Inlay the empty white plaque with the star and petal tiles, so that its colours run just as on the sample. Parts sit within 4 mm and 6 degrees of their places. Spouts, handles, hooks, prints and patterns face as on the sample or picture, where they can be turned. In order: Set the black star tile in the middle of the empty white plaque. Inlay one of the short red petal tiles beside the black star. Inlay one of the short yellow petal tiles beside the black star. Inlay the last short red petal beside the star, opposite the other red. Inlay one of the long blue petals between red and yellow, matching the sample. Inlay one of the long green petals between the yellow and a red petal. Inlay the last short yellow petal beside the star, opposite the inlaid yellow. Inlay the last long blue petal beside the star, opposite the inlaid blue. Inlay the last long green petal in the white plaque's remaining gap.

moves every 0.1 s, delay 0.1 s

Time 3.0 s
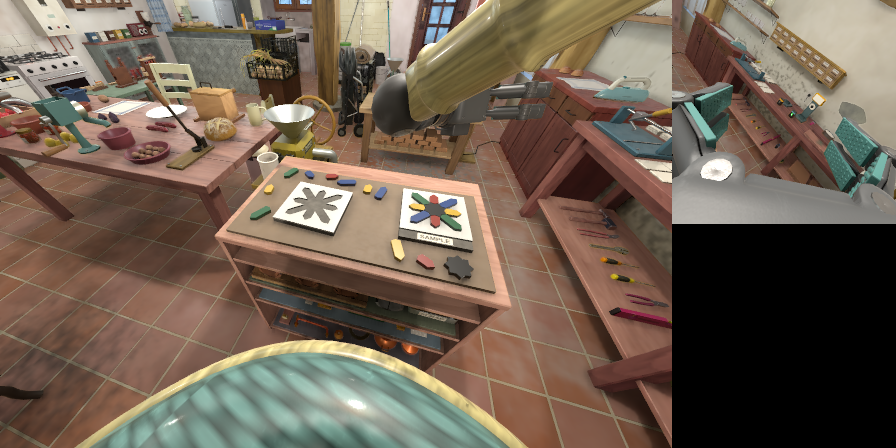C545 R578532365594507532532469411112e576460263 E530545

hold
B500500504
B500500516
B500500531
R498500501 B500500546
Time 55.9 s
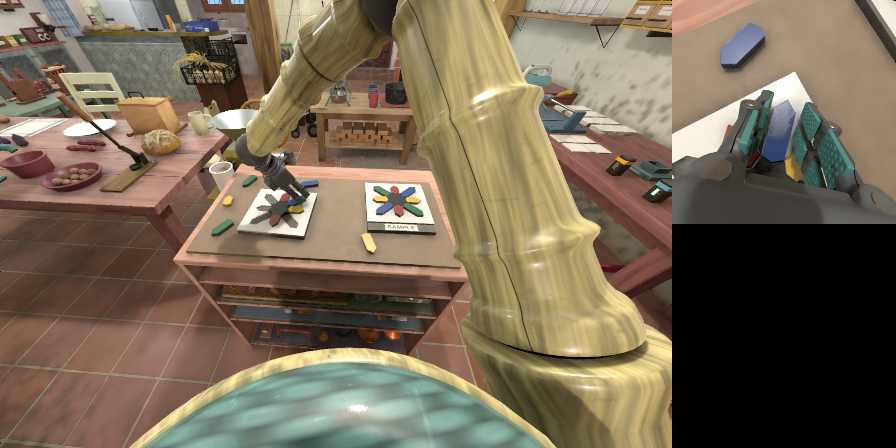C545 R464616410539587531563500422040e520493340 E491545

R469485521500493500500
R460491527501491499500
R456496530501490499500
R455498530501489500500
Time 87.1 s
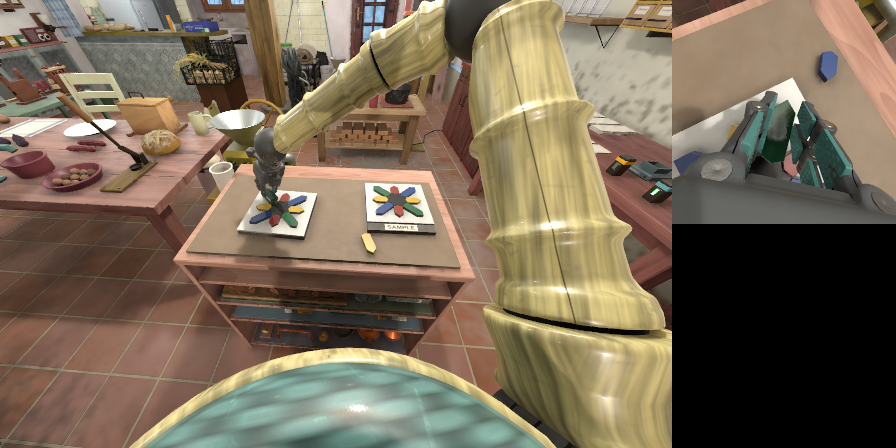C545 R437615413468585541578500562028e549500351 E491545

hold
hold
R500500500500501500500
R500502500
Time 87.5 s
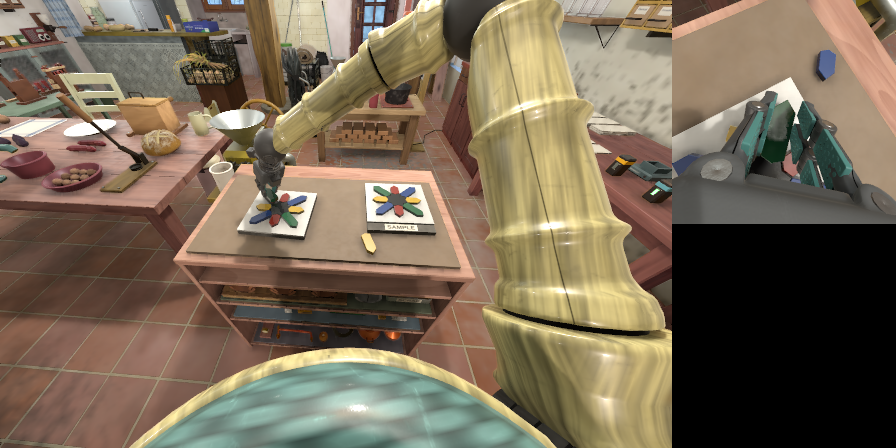C545 R437615413468585541579500562028e548500351 E491545

R500504500
R500506499
R500506499e496500499
R500505500e496500499
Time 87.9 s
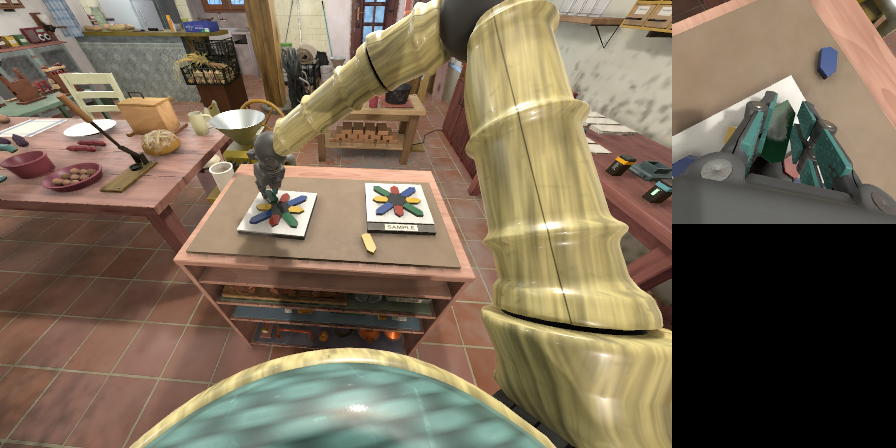C545 R437618413468585541579500561028e547500351 E491545

R500504500
R500504500
R499505499
R500505500
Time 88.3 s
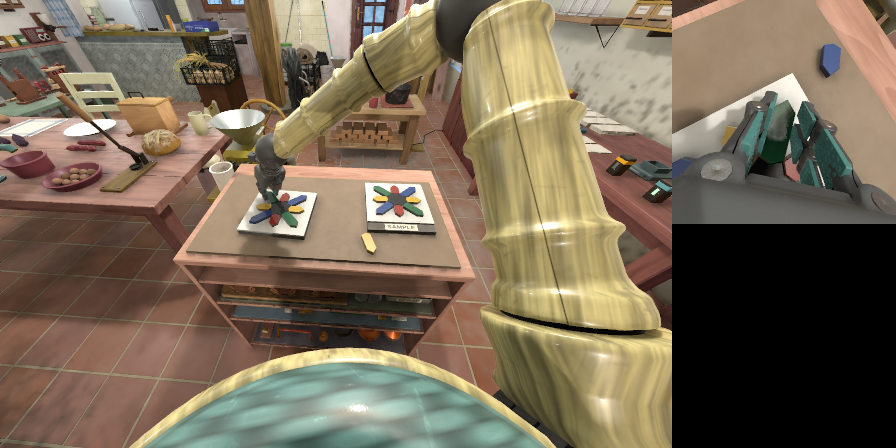C545 R437619413468585541579500561028e546501351 E491545

R500505500
hold
hold
R500500501
hold
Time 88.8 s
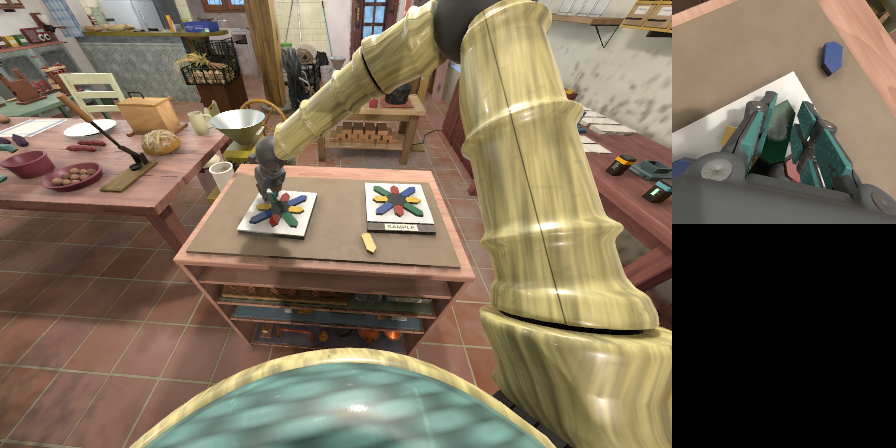C545 R437620413468585541579500561028e546501351 E491545

hold
R500500500
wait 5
R500500500500500500510
R500500500500500500508
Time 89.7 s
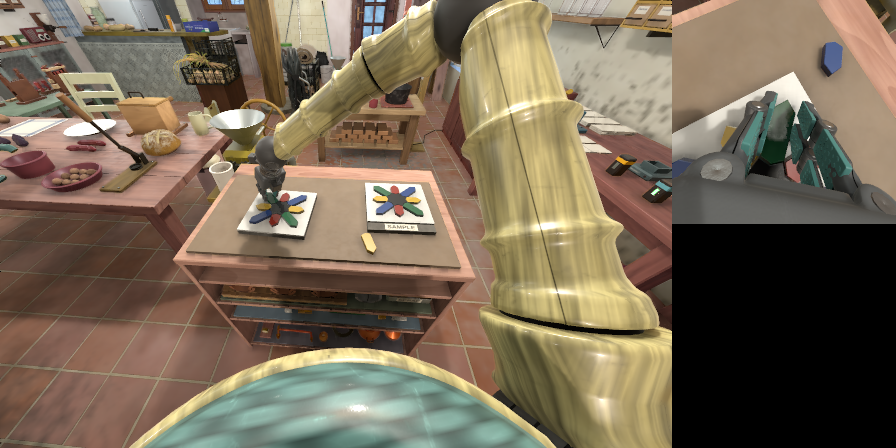C545 R437620413468585541579500561029e546501351 E491545

hold
hold
R500495500
R500488500
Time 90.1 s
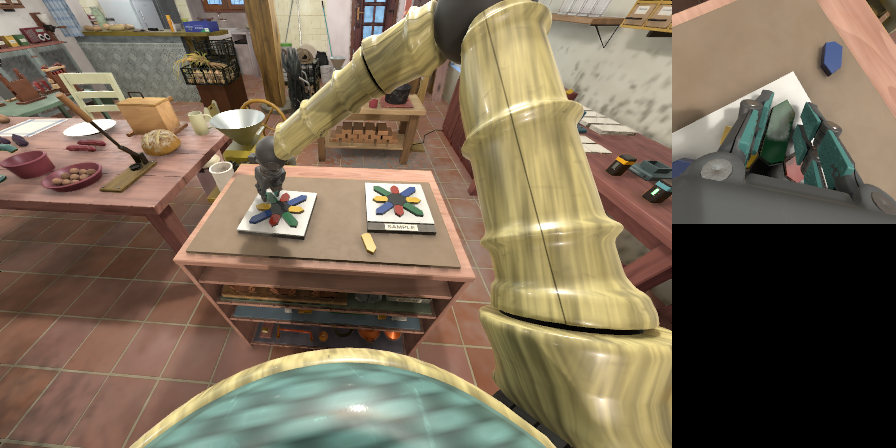C545 R437619413468585541579500561037e546501351 E491545

R502478497500500500540
R505468492500500499540
R510461486500500499540
R515458479500500500540
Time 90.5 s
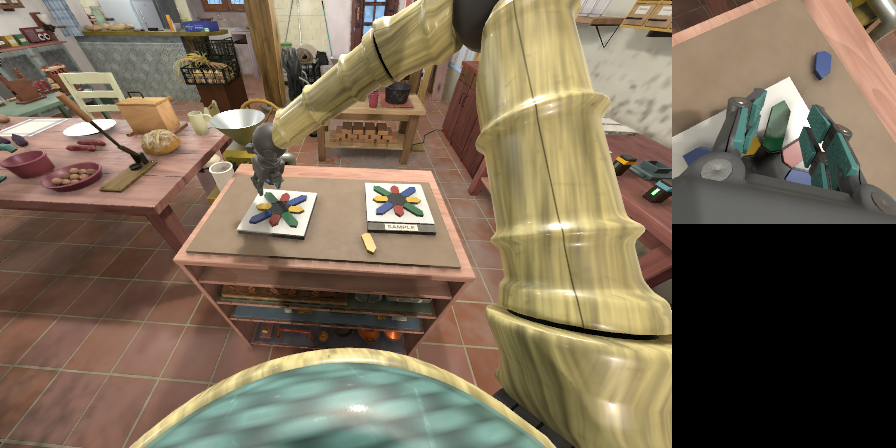C545 R439607410469586541579499561077e552495347 E491545

R517460476499500501536
R516466477499500500500
R513474481
R510482486
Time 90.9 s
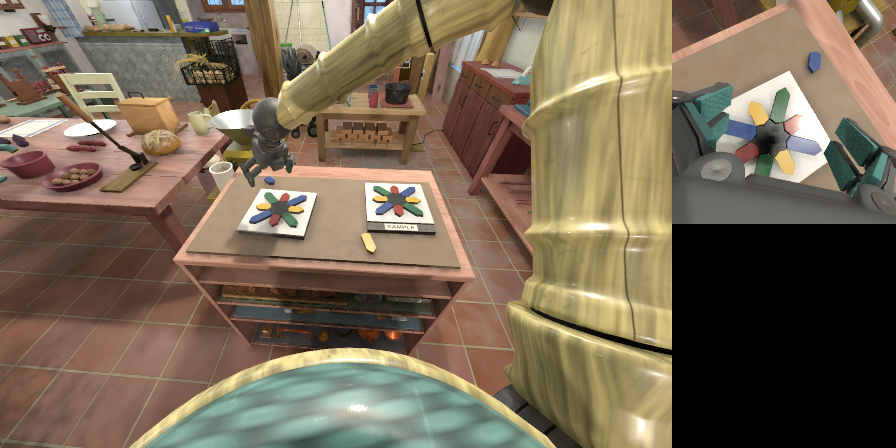C545 R446592401468585541579500561112e564486339 E491545

R506490492
R502497496
R500500499
hold
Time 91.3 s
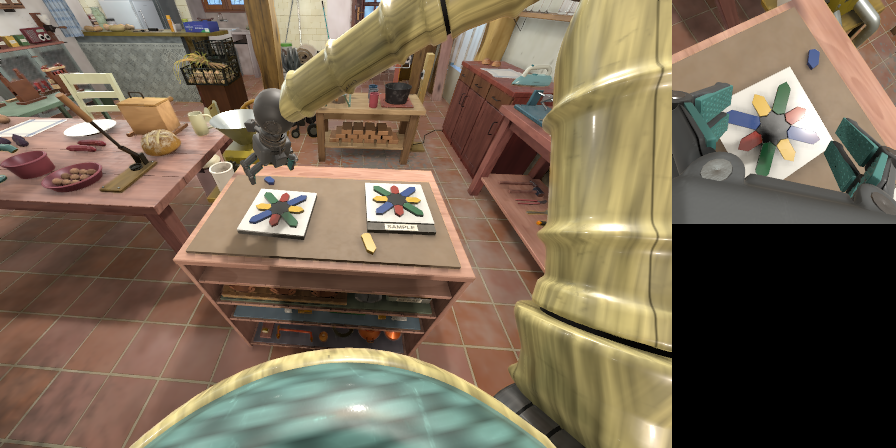C545 R448589398468586541579500561112e566485337 E491545

hold
hold
hold
hold
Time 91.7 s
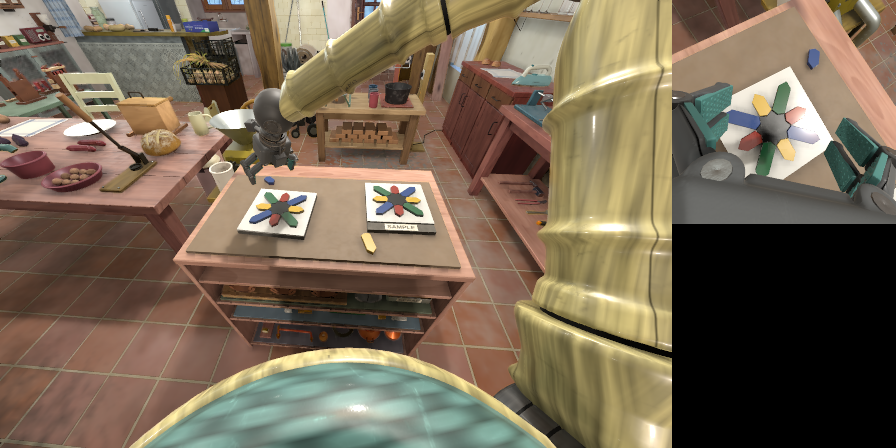C545 R448589398468586541579500561112e566485337 E491545

hold
hold
hold
hold
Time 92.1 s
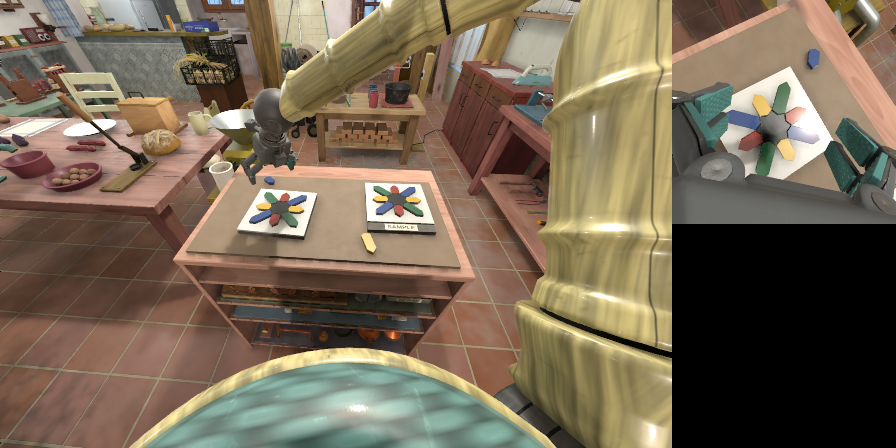C545 R448589398468586541579500561112e566485337 E491545

hold
hold
hold
hold
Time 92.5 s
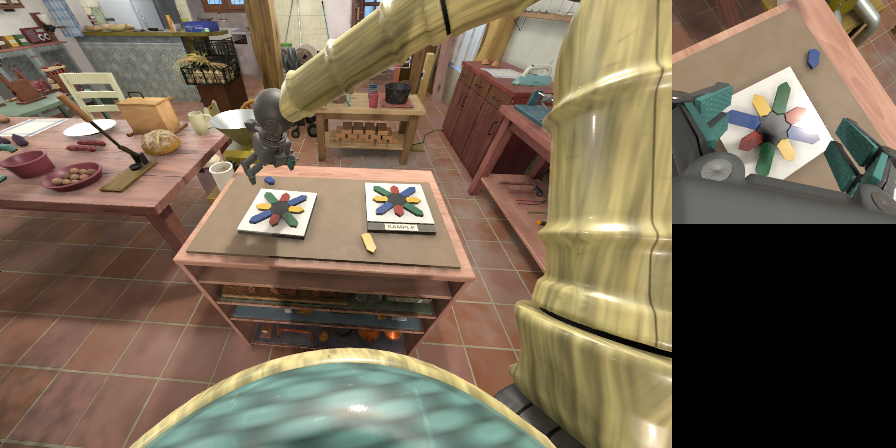C545 R448589398468586541579500561112e566485337 E491545

done
